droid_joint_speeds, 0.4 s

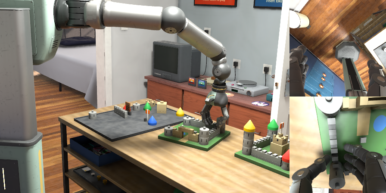R joints 87 95 -125 60 -56 23 -2, 221 -775 77, 3 7 -100, 47 88 8, 28, tips 0 -24 145, 23 22 147, 0 21 147, -23 22 147. L joints 143 38 -130 107 -76 36 -120, 499 252 424, 0 0 -100, 0 -100 0, 126, tips 0 76 145, 23 -74 147, 0 -74 147, -23 -74 147. Torso joints 856. Base. Camera -1348 -641 613, 96 10 -26, 11 -99 1

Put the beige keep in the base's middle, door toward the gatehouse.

[0.08, -0.03, 0.36, 0.41, -0.32, -0.41, 0.07, 0.63, 0.000, -0.036, 0.002, 0.000, 0.034, 0.000, 0.000, 0.035, 0.000, 0.000, 0.035, 0.000, 0.00, 0.00, 0.00, 0.00, 0.00, 0.00, 0.00, 0.00, 0.000, 0.000, 0.000, 0.000, 0.000, 0.000, 0.000, 0.000, 0.000, 0.000, 0.000, 0.000, 0.000, 0.000, 0.000, 0.000]
